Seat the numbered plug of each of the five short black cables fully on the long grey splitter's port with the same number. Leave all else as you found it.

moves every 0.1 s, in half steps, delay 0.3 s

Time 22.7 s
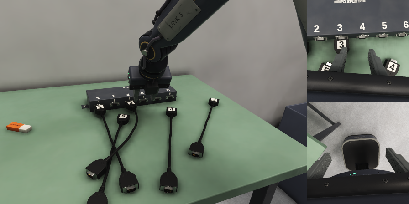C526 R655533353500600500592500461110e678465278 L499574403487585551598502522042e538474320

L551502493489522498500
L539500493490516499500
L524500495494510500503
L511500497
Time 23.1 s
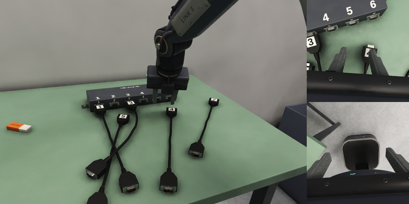C526 R655533353500600500592500461110e678465278 L514575401499591542600501500044e541473321

hold
hold
hold
hold
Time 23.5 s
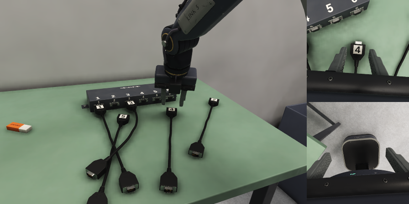C526 R655533353500600500592500461110e678465278 L520576401503593537600501492046e542473321

hold
L500512506
L500528511500502497500
L502536507
L500532500
L503518497
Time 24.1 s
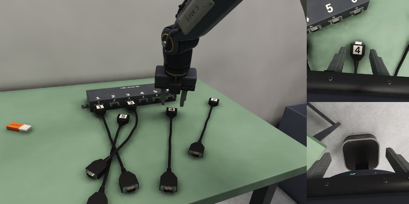C526 R655533352500600500592500461110e678465278 L520577401503593538600500492047e542474322

hold
hold
L500498497500500500475
hold
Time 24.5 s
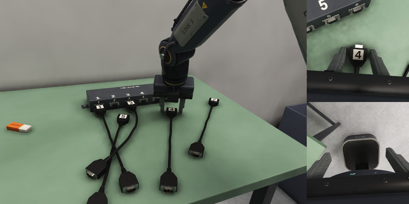C526 R655533353500600500592500461110e678465278 L520584403504593537600499491047e540477326

hold
hold
hold
hold
